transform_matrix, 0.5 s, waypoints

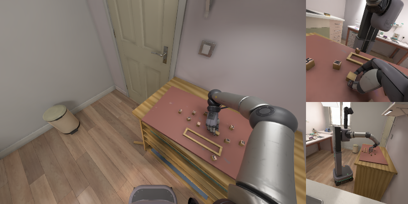R 402 -348 881, -36 -39 -85, -73 68 0, 8, tips 13 25 104, 13 54 105, 5 37 59, -8 34 52. Base. Head 0 48. Camera 130 -2 1432, 67 0 -74, 0 -100 0
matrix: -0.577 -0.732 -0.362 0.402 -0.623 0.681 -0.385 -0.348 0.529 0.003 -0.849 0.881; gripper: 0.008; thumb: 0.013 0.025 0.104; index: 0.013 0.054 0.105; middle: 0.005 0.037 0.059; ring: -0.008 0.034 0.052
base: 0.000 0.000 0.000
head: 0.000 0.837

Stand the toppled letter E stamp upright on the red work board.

matrix: -0.603 -0.720 -0.342 0.402 -0.624 0.694 -0.359 -0.348 0.496 -0.003 -0.868 0.897; gripper: 0.000; thumb: 0.012 0.028 0.103; index: 0.013 0.051 0.104; middle: 0.005 0.037 0.057; ring: -0.008 0.035 0.050
